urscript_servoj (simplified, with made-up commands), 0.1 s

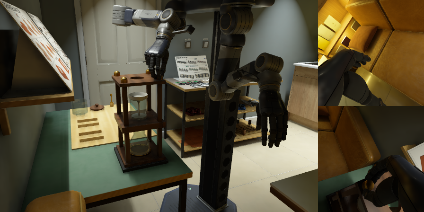R joints 0 96 -93 103 58 -77 80, 389 128 384, 0 0 -100, 88 48 0, 17, tips 15 31 124, 23 63 125, 6 63 125, -10 42 56, -22 41 52. L joints 83 -6 -7 123 17 -84 -27, 223 481 236, 0 0 -100, -70 -72 0, 96, tips 15 12 123, 21 -106 124, 4 -106 125, -13 -107 122, -28 -104 102. Torso joints 765. Base. Camera 853 857 547, -51 -80 -32, -85 53 0
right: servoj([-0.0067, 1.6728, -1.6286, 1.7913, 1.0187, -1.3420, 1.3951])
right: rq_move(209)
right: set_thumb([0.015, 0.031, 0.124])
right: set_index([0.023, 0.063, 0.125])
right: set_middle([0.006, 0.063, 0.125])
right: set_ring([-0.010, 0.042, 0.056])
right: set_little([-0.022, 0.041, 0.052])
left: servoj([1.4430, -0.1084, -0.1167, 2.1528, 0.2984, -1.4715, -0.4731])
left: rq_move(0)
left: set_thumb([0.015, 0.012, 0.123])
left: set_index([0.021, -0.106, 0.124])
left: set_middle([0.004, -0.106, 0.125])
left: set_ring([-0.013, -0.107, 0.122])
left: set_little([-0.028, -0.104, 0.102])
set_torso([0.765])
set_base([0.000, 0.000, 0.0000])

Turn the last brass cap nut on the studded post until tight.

right: servoj([-0.1908, 1.6758, -1.6417, 1.6762, 1.0386, -1.6580, 1.8183])
right: rq_move(248)
right: set_thumb([0.017, 0.051, 0.117])
right: set_index([0.022, 0.053, 0.122])
right: set_middle([0.006, 0.053, 0.121])
right: set_little([-0.022, 0.042, 0.051])
set_base([0.000, 0.000, 0.0003])
